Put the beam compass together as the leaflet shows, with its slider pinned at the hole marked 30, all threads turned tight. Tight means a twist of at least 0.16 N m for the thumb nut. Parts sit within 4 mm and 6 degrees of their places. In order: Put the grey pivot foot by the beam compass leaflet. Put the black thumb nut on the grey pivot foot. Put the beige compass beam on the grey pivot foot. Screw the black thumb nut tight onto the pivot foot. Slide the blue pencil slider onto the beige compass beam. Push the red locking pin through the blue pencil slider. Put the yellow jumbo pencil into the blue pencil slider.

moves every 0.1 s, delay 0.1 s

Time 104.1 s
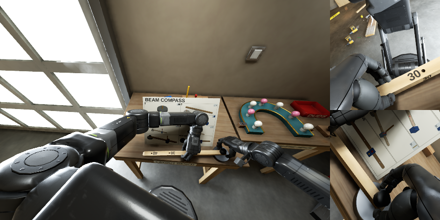C547 R579650313501600500451501587039t515519625i524574625m506574625r490540565l479539558e626579226 L525655312472596499502501600019t516470624i523437625m507437625r490457556l478458551e468597326 E525547

R500498500500464500500
R499498500500464501500
R498498500500462501500
R499498500500455501500
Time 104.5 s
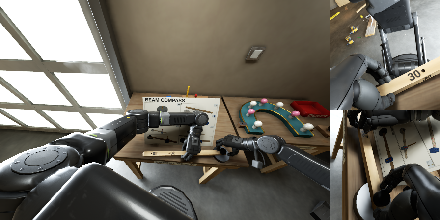C547 R580650313500600500414500551039t515520625i524574625m506574625r490540566l478539559e626576234 L525655312472596499502501600019t516470624i523437625m507437625r490457556l478458551e468597326 E525547

R498498500500450500500
R498499500500446500500e480503544
R498499500500445499500
R499498500500446499500
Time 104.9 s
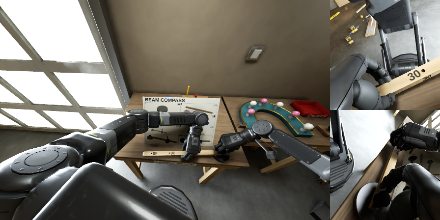C547 R580650313500600501402500482039t515520625i524574625m506574625r490540566l478539559e618578249 L525655312472596499502501600019t516470624i523437625m507437625r490457556l478458551e468597326 E525547

R499498499499446499500
R500498499499446499500e471495541
R500499500499446498500
R500499500500446498500
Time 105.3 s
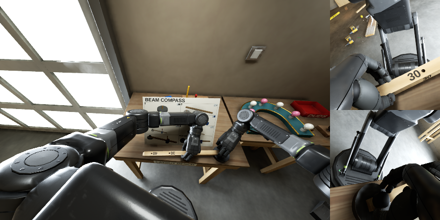C547 R580649313499600501441500419039t515520625i524574625m506574625r490540566l478539559e608577265 L525654312472596499502501600019t516470624i523437625m507437625r490457556l478458551e468597326 E525547

R500499500500452498500t500504500i500496500m500496500e480492522
R500499500500471499500t500505500i500495500m500495500
Rt500505500m500495500
Rt500505500i500495500m500495500
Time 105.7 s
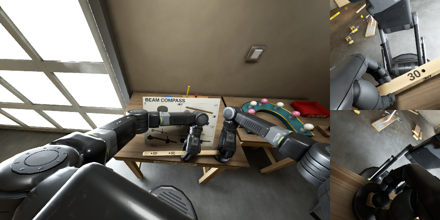C547 R580649313499600501481501402030t515524625i524569625m506569625r490540566l478539559e603575270 L525655312472596499502501600019t516470624i523437625m507437625r490457556l478458551e469597326 E525547

R500499499500501499500t500505500i500495500m500495500
Rt500500499i500495500m500499500
R499499499500508499500t500503499i500499500m500498499
R499499499500526500500t501517495i499493498m500492496r500500498l500500499
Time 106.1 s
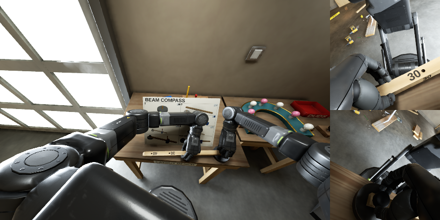C547 R580649313500600500477501403027t515524624i524566626m506568626r490540566l478539559e603575270 L525655312472596499502501600019t516470624i523437625m507437625r490457556l478458551e469597326 E525547

R500499499500543500500t503527491i498489496m499487494r500500497l501500497 Li499511496m498511495
R500499499501552500500t503527491i498489496m499487495e523505474
R499499499501554500500t504527491i498488496m499487495r500500497l501501497
R499499499501553501500t505530489i498486495m500485494r500500497l501501497
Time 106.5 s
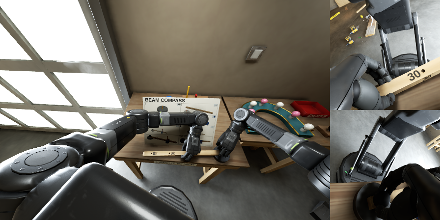C547 R580650313501600500422501437023t514528624i524566625m506566625r490540563l479539556e611578260 L525655312472596499502501600019t515470624i524437625m506437625r490457556l478458551e468597326 E525547

R499499499501554501500t505533487i497484495m500483493e528502458
R499499499501553500500r500500497l500500498
R499499499501554500500l500500498
R499499499501554500500r500501497l500500498
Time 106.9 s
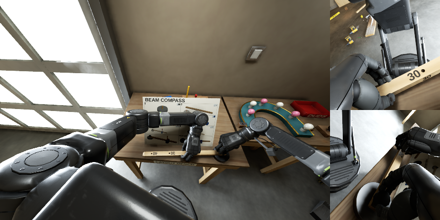C547 R580650313501600500400501508023t514528624i523566625m506566625r490540559l479540553e621578244 L525655312472596499502501600019t516470624i524437625m505437625r490457556l478458551e468598326 E525547

R499498499501552501500e518490462
R499499500501545500500
R499499500501540500500t506532487i498483494r500501499l500501499
R499499500501537500500e505499481
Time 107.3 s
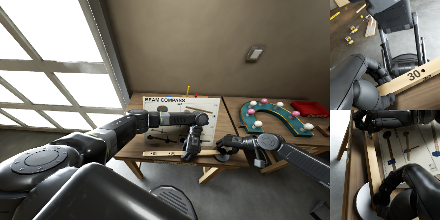C547 R580650313501600499426501567023t515528624i523566625m506567625r490541557l479540552e627574232 L525654312472596499502501600019t515470624i524437625m505437625r490457556l478458551e468597326 E525547

R499499499501535500500e501513479
R498499500501536500500r499501499l500501499e496527478
R498499500501538500500e489539479
R499498501501545500500e481548482
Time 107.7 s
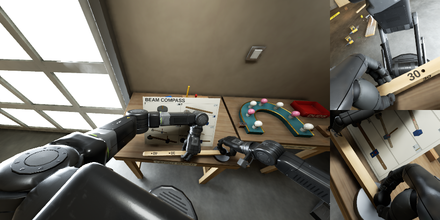C547 R579650313500600500466500594022t510529623i524565625m507567625r490542556l478541551e625584224 L525655312472596499502501600019t516470624i524437625m505437625r490457556l478458551e469597326 E525547

R501498501501552499500t511532487m498481492
R501498501501555499500t514532487m498480491
R500497501501555499500
R499497501501555499500t515532487
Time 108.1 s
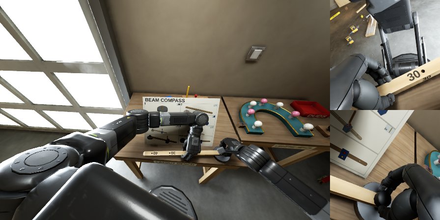C547 R580650313499600499538501593022t510529623i524564625m505567626r490542556l478542551e615601224 L526655312472596499502501600019t515470624i524437625m505437625r490457556l478458551e469597326 E525547

R499497500501548499500
R499497500501529499500m500482492
hold
R499497501500502499500
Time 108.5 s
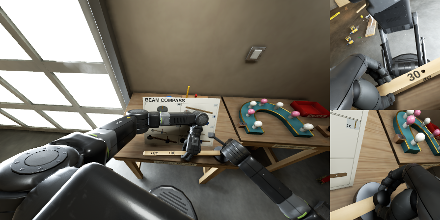C547 R580650312499600500574500567022t515528624i524565625m505565625r490542556l478542551e607609230 L525655312472596499502501600019t515470624i524437625m505437625r490457556l478458551e469597326 E525547

hold
hold
R499496501t508530488i497485495m500486493 L499500500
R499496501501499499500t504514496i499493498m500493497 L499501500
Rt500499500i500501500m499500500 L499501499
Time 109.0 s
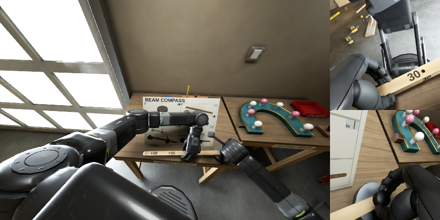C547 R580650313499600500574501567023t515528624i524565625m506565625r490542556l478542551e607609231 L525655312472596499502501600019t515470624i524437625m505437625r490457556l478458551e469598326 E525547

R499496500501496499500m500501500
R499497500500481499500t500499500i500502500m500502500 Li498512496m500510496
R498499500499465500500i500502500m500502500e525478483
R499500499499456500500t500498500i500504500m500504500
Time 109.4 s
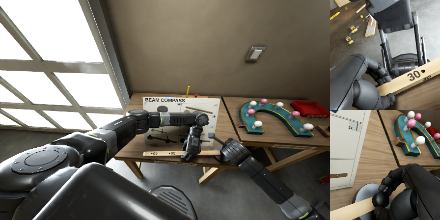C547 R580649313501600501561499579028t515524624i524567625m505567626r490542556l478542551e612605227 L526655312472596499502501600019t515470624i524437625m506437625r490457556l478458551e469598326 E525547

R499499499500455500500t500494499i500507500m500506499r500500503l500499504
R499499499500454500500i499505500r500499504l500499503 L498500500
R499499499500457501500t500497500m501503500r500498507l501498506
R499499499500472501500r500499504l500500503
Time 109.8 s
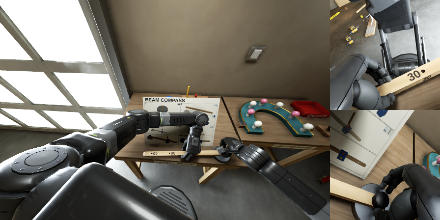C547 R580649313501600500504500600039t515519624i524573625m505573625r490542559l478541554e621594221 L525655313472596499502501600019t515470624i524437625m506437625r490457556l478458551e469598326 E525547

Rt500501501r500501504l500500503
Rr500500502l500500502
Rr500500502
hold
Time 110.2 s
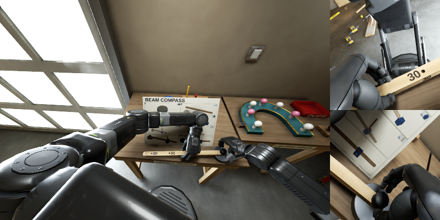C547 R580649313500600501487499599039t515520625i523573625m506574625r490541565l478540558e622592221 L525655312472596499502501600019t515470624i524437625m506437625r490457556l478458551e468598326 E525547

Rr500499501l501500501
Rt500503500i500498501m500497500r500499501l501499502
R499499499t500506500i500496501m500495500r500499501
Ri500496500m500495500
R499499499500501500500t500505500i500494500m500495500
Rt500500499i500494500m500495500
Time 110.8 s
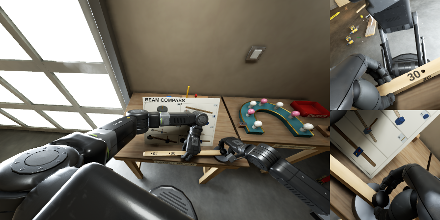C547 R580649313500600501487499599030t515524625i523570626m506569626r490540566l479539560e622592221 L525655312472596499502501600019t515470624i524437625m506437625r490457556l478458551e468598326 E525547

R499499500500501500500i500495500m500495500
R499499500500501500500t500507499i500497499m500497499
R499500499t502522494i499492497m500492496r500501498l500501498
R499501499500503499500t503534489i498486495m499487494r500500497l501500497
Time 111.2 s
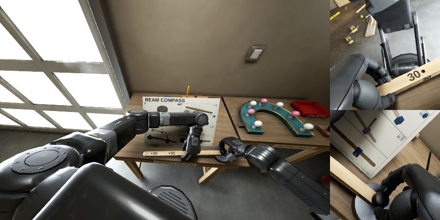C547 R580649313500600500489500599026t515525624i524566626m506566626r490540566l479539560e622592220 L525655312472596499502501600019t515470624i524437625m506437625r490457556l478458551e468598326 E525547

R499501499500514499500t504536486i498483494m499485493l501500497
R499501500500526500500m499484493r500500497l501500497e490515504
R499501501500533500500i497483494r500500497
R499500501501534500500l500500498
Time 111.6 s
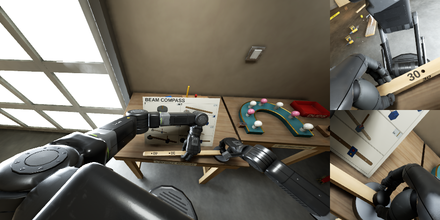C547 R580650313500600500512500599022t512528624i525565625m506566625r490540562l479539556e618597222 L525655313472596499502501600019t515470624i524437625m506437625r490457556l478458551e469598326 E525547

R500499501501534499500t510533487r500500497l500500498
R501499500500534499500t514533486i497486495l500500498
R501499500500535499500t517533486m500483492r500501497l500501498e479520520
R501499500500533499500t519533486l500501498
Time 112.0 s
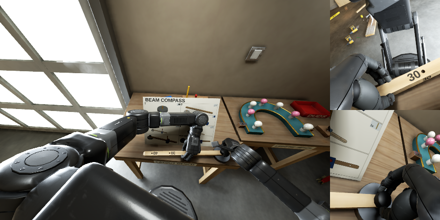C547 R580651313500600500555500583020t505529623i524563624m506566625r490540559l479539554e611606227 L526655313472596499502501600019t515470624i524437625m506437625r490457556l478458551e469598326 E525547

R500498500500522499500t521534486r500501498
hold
Rt525534486r500501499l500501499
Rt527535485m497482492
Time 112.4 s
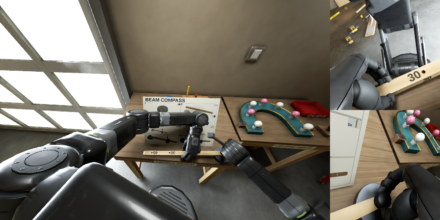C547 R580650313500600500573500568019t502529622i524561624m508566625r490541557l478540552e607609231 L525655313472596499502501600019t515470624i524437625m506437625r490457556l478458551e469598326 E525547

hold
R501497502t515518496i498494498m498491497
R501495502t499500500i500499500m501500500l500499500
Rt499500500i500501500m501501500
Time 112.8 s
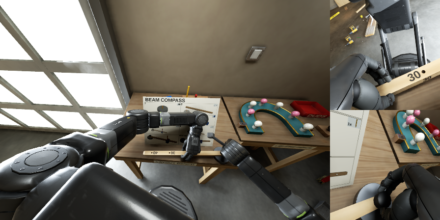C547 R580650313500600500573500568020t503528623i525562624m507565625r490542557l478541551e607609231 L525655313472596499502501600019t515470624i524437625m506437625r490457556l478458551e469598326 E525547

R500495502501500500500t499500500i500501500m501502500
R499497501500487500500t500500499i500502500m501503500r500499500
R499498500500467500500t501500499i500503500m501504500
R499499499500451500500t507494500i500509500m500508500r500500503l501499502
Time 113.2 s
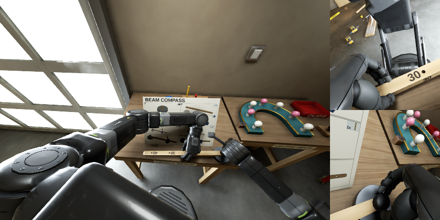C547 R580649313500600500565500576027t501523623i525563624m508568625r490541557l478540551e611606228 L525655312472596499502501600019t515470624i524437625m506437625r490457556l478458551e469598326 E525547

R500499499500444500500t511495501i499508501m499506501r500499504l501499505e533462477
R500498499500455500500t514495501i499507501m498503500
R499498499501477500500t508499501r500499506
Rt503501501i500502500l500500502
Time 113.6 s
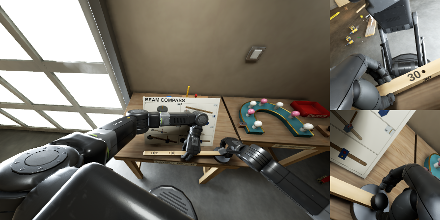C547 R580649313501600500507500600040t514518624i524572625m507574625r490540561l479539556e620594221 L525655313472596499502501600019t515470624i524437625m506437625r490457556l478458551e468598326 E525547

Rr500501503l500500502
Rr500500502
Rt500504500i500497500m500498500r500500502l500500502
R499499498t500506499i500495500m500496500
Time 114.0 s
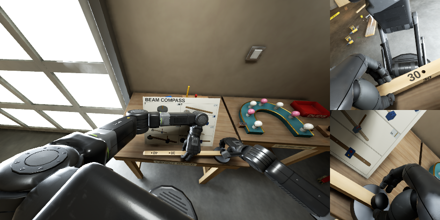C547 R580649313500600501504499600039t515519625i524573625m507573625r491540566l478539558e620594221 L525655313472596499502501600019t515470624i524437625m506437625r490457556l478458551e469598326 E525547

R499499496
R499499497499501500500t500500499i500495500m500496500
Rt500498500i500495500m500496500
R498499500500501500500i500495500m500496500
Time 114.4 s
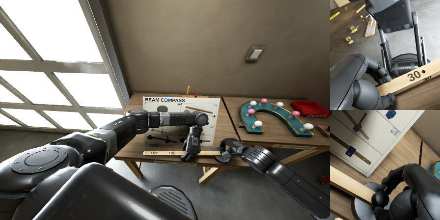C547 R580649312500600500505500600031t515522624i524567625m507568625r490540566l478539559e620594220 L525655313472596499502501600019t515470624i524437625m506437625r490457556l478458551e469598326 E525547

R498499499500501500500i499500500m500496501
R498500499500501500500i500501500m500496501
R499501499500504500500t500502500i500498500m499500500
R499502499500515500500t501514497i499491498m499495497r500501498l501500499
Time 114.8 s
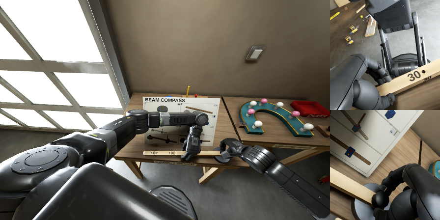C547 R580650312500600500508500600030t515521624i524567626m506565626r490540566l478539559e620595220 L525655312472596499502501600019t515470624i524437625m506437625r490457556l478458551e469598326 E525547

R498501499500528500500t502527492i498485495m499489494r500500497l501500497
R498500499501535500500t503533488i497482494m500485493
R499499500501537499500t505531489r500500497
R499498500500537499500t508531489i497483494m499484493r500500497l501500498e477521521
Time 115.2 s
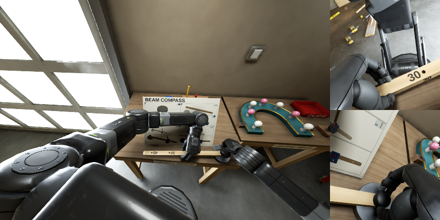C547 R580650312500600501549499587021t509527623i524562625m507564624r491540563l479539556e613604224 L525655312472596499502501600019t515470624i524437625m506437625r490457556l478458551e469598326 E525547

R500498500500534499500t512531488l501501498 Lt505475491i497513496
R500498500500522500500t516532488i498486495m499483493r500500497l500501498
R500498500500510500500l500500498
Rt520533488r499500497l500500498
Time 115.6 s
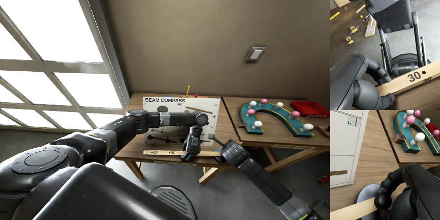C547 R580651312500600501574500567020t504527622i525559624m507564624r491540560l479540554e607609229 L525655313472596499502501600019t514470624i522437625m506437625r490457556l478458551e469598326 E525547

Rt521533488l500501498
Rt522533487r500501498
Rt512517496i498494498m498491497r500501500l501500500 Lt503487496i499506498m500505498
Rt499500500i500499500m500499500r500500501l500499501 Lt499500500i500501500m500501500
Rt499499500i500501500m500501500 Lt500501500i500499500m500499500
Rt500499500i500502500m501502500 Lt500501500i500498500m500498500
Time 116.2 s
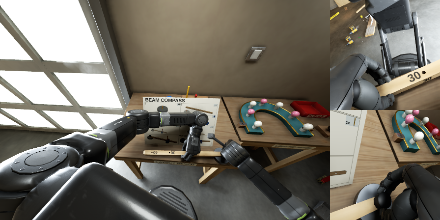C547 R580651312500600501574500567022t503525623i525560625m507564625r490540559l479540553e607609230 L525655313472596499502501600021t514472624i522436625m506436625r490457556l478458551e469598326 E525547

R499498500t502499500i500503500m500502500 Lt501501500i500497500m500497500
Rt502498500i500503500m500503500 Lt500502500i500497500m500497500
Rt506493501i500510501m500508500r500500502l500500502 Lt501507500i500493500m500494500r500501502l501502502
Rt511491501i499513501m499509500 Lt501506500i501495500r500502506l500501503
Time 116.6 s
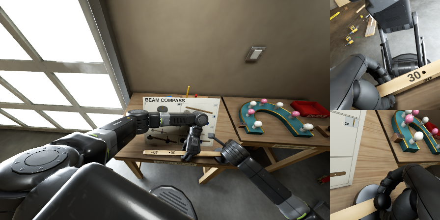C547 R580650312500600501574500567028t503522623i525563625m508567625r490540559l478540553e607609230 L525656312472596499502501600026t514474624i522433625m506433625r490457556l478458551e469598326 E525547

Rt512493501r500501504l500501504 Lt501504500i501496500m500496500r500501505l501502505
Rt506498501i499506500m499504500r500501504l500500503 Lr500501503
Rt502502501r500500504l500500503 Lr500500502l500500502
Rr500500502 Lr500500502l500500502
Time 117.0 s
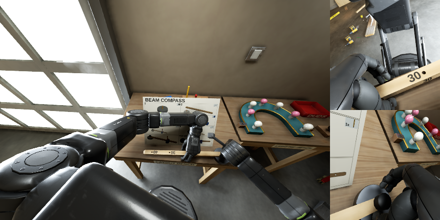C547 R580650312500600501574500567046t515515624i524576625m507576625r490541564l478540557e607609230 L525656312472596499502501600036t515479624i523428625m506428625r490459562l479460556e469598326 E525547

R499495499t500499500i499504500m500503500r500500502 L499494499t500503500i500497500m500497500r500500502e499495504
R499488499r500500501l501500501 L499486500r500500502e498488509
R499481500i500503500 L499475500501499499500t500505500i500494500m500494500r500500502l500500502e496483512
R499476500 L499466500501498499500t500509500i500490500m500490500e493483512
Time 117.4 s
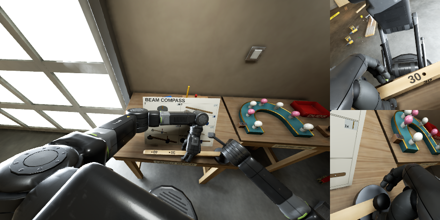C547 R580647312500600501574500567049t515515624i523579625m507579625r490540566l478540559e607608231 L525652312472596499502501600041t515481624i523426625m506425625r490459564l478460558e468593329 E525547

R502475499502501500500l500499501 L498459502504494496500t500514500i500486500m500486500r500501501l501500501
R506475499506502500500 L495454506509488492500t500517500i500484500m500484500r500501501
R511477500508502501500 L492450512513483488500t500516500i500485500m500485500l501501500
R514480501508501502500 L490451517513481486500
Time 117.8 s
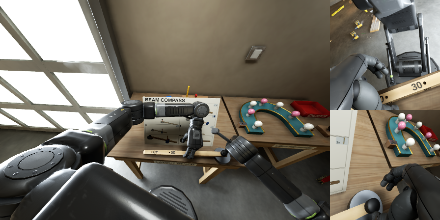C547 R582638312500600506575496566050t515515624i524579625m507579625r490540566l479539560e610606229 L525635314480598505490493599073t515497625i524409625m506409625r490460566l479460559e457586334 E525547

R518481502508501501500 L488452523513480485500
R519482503507502501500 L486455526511480485500
R520483504507502500500e512488489 L484456530510479484500
R520483505508502499500 L483458532509479484500
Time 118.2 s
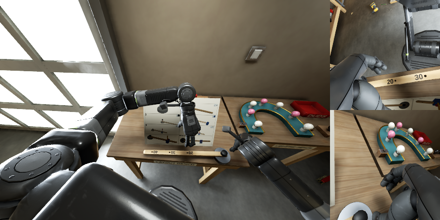C547 R589630314498599516577491563050t515515624i524579625m507579625r490540566l478539560e615602225 L521616325497598519460481590088t515505624i524402625m506402625r490460566l479461559e438579337 E525547

R517484505509502499500 L481459534509478484500
R514486504508502500500 L480460534507478485500
R510490503506502500500 L478462535506478485500e457484489
L478463536505478484500
